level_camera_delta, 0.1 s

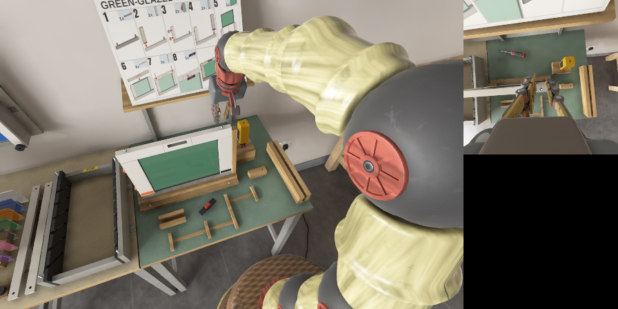R -33 505 567, -14 93 33, 96 5 29, 23. Base. Head -19 52. Camera 871, 0 78 62, 100 0 0

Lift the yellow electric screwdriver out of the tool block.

R506512529498505506539 B500500500
